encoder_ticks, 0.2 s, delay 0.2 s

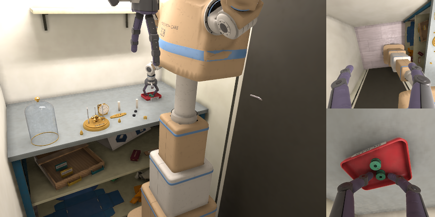R joints -25 17 80 47 -25 -41 -38, -118 -675 821, -9 -27 -96, 95 -31 -1, 33, tips 0 -25 146, 0 25 146. L joints 149 37 -123 109 -84 44 -120, 332 307 1368, 0 0 -100, 0 -100 0, 126, tips 0 75 146, 0 -74 147. Torso joints 732. Base. Camera 566 883 1507, -41 -81 -43, -90 44 4
1762,2246,2961,2582,1760,1576,1616,33,0,-25,146,0,25,146,3747,2470,645,3285,1093,2553,683,126,0,75,146,0,-74,147,732,0,0,2048

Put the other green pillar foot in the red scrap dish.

1704,2280,2840,2568,1715,1638,1780,34,0,-25,146,0,26,146,3748,2469,644,3283,1092,2555,681,126,0,75,146,0,-74,147,731,0,0,2048
